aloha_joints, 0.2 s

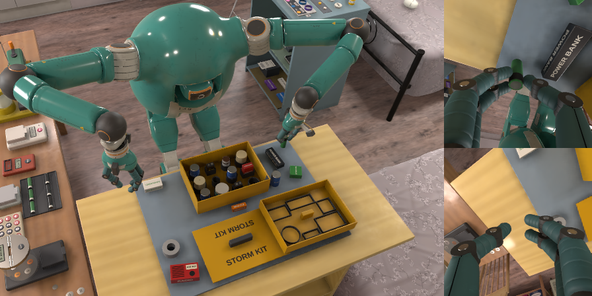R joints 143 98 -102 116 108 -88 -18, 454 -326 908, 1 0 -100, 46 89 0, 18, tips 0 -18 146, 12 17 147, -12 17 147. L joints 103 93 -82 134 -80 75 -8, 346 257 761, -19 -7 -98, 35 -94 0, 14, tips 0 15 146, 12 -15 146, -12 -15 146. Torso joints 334. Base. Camera 1184 -361 1893, -59 26 -76, 37 93 3
[1.799, 1.623, -1.437, 2.332, -1.398, 1.303, -0.137, 0.11, 0.000, 0.015, 0.146, 0.012, -0.015, 0.146, -0.012, -0.015, 0.146, 2.489, 1.706, -1.780, 2.018, 1.890, -1.527, -0.317, 0.14, 0.000, -0.018, 0.146, 0.012, 0.017, 0.147, -0.012, 0.017, 0.147, 0.334, 0.000, 0.000, 0.000]

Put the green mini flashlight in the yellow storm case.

[1.799, 1.623, -1.437, 2.332, -1.398, 1.303, -0.137, 0.07, 0.000, 0.014, 0.145, 0.012, -0.013, 0.146, -0.012, -0.014, 0.146, 2.489, 1.706, -1.780, 2.018, 1.890, -1.527, -0.317, 0.14, 0.000, -0.018, 0.146, 0.012, 0.017, 0.146, -0.012, 0.017, 0.147, 0.334, 0.000, 0.000, 0.000]
